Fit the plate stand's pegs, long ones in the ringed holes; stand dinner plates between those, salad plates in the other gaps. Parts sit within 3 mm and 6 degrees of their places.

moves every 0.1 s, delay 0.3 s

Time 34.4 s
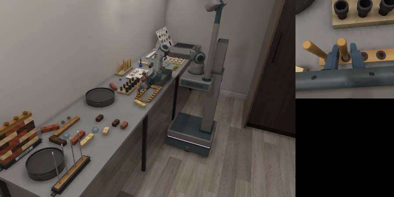C530 R488726690435571529540500592022e544653754

R510471497
R514458496e506475503
R514454498e507473506
R508458513e505472518
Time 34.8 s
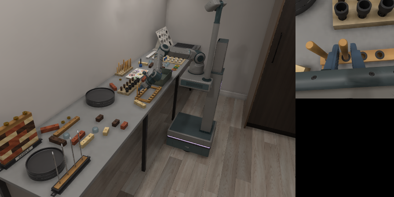C530 R490721690435571528540500592022e545649754

R500466531e502474532
R491481545e499480542
R485494550e498486545
R483501552e499490545
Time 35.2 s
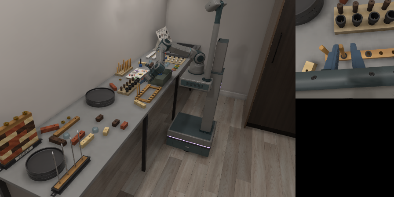C530 R493703694435571528540500592022e547638761

R483502553e501492545
R483501553e503493544
R482500552e505493543
R483501552e507494542
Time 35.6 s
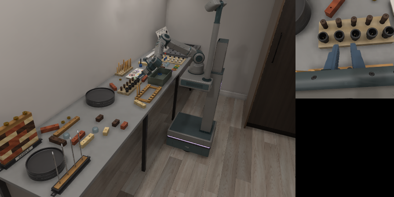C530 R487702716435571528540500592022e547633780

R483501552e509495541
R483501552e510496539
R483500552e511497537
R483501552e513497536
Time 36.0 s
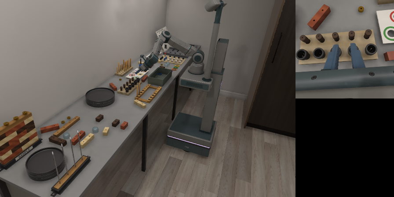C530 R481703739435571528540500592022e550631798

R483501552e514498535
R484501552e514500533
R484501552e514501532
R483501552e514502530
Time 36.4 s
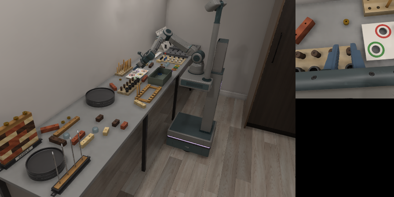C530 R474703761435571528540500592022e556629813

R483500552e514503528
R483501553e514504526
R483501553e513505524
R483501552e512506522
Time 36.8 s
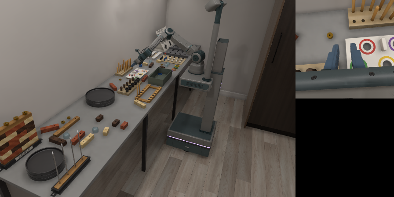C530 R468703783435571528540500592022e562630826

R483501552e511507520
R484501551e510508518
R484500549e509509516
R487500540e506508512
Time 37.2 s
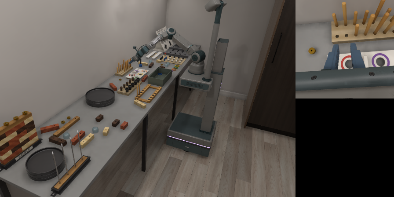C530 R461704805435571528540500592022e568633835

R491500530e504506509
R495500516
hold
hold
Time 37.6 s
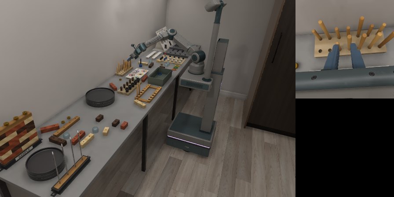C530 R456704823435571528540500592022e571636841

hold
hold
hold
R496510501
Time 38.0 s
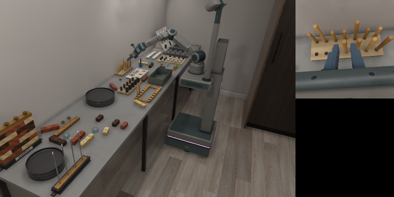C530 R456704824435571528540500592022e571636841

R492520503
R488530504
R487534505e487526499
R488532504e488527499
R490528505e490522498
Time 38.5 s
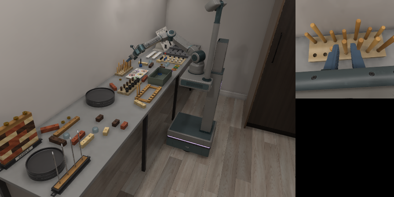C530 R453711825435571528540500592022e568641840

R492521503e491517497
R494516502
R497510502
R499504501
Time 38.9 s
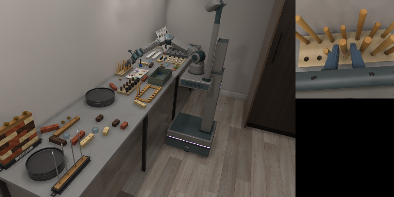C530 R448723827435571528540500592022e563651840

hold
R500500500500500500478
hold
hold
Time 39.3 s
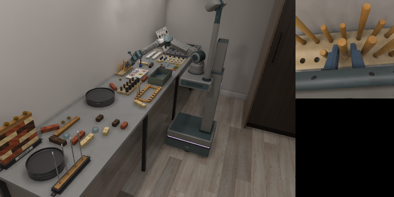C530 R448726828435571528540500592022e563653839

hold
hold
hold
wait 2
R500485500
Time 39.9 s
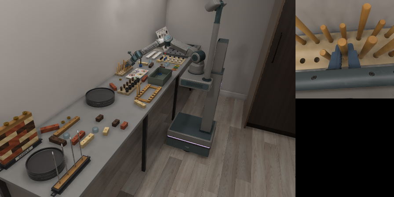C530 R448726828435571528540500592011e563652839

R500468500e504483499
R501453499e508476499
R501448499e509473498
R502445495e509470495
R505447487e508471493
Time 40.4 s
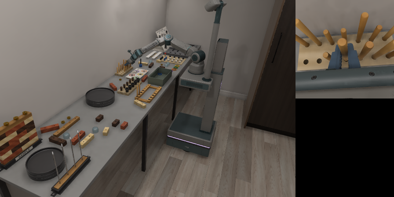C530 R448717828435571529540500592011e565646839

R510458473e507473490
R515469461e504476487
R518483452e501480485
R519493449e498484484
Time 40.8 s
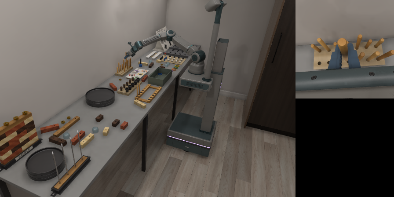C530 R449695824435571529540500592011e568634836

R520499448e495487482
R520500447e493489480
R520500447e492491479
R520500448e491493477
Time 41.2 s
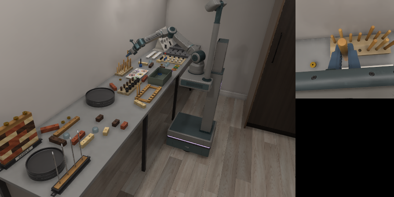C530 R456689804435570528540500592011e567627830

R520500448e490494475
R520500447e489495473
R520500447e489495472
R520500448e489497470
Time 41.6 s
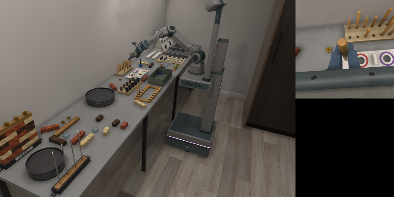C530 R464689781435571529540500592011e564623820

R520500448e489498468
R520500447e489500467
R520499447e490501465
R520500447e490502464
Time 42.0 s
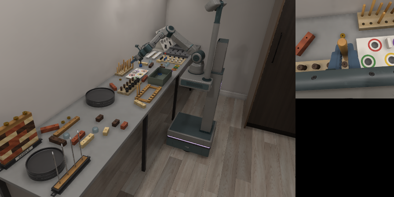C530 R471689758435571529540500592011e559622808

R520500448e491503462
R520500448e492504461
R520500448e494506459
R520501448e495508458
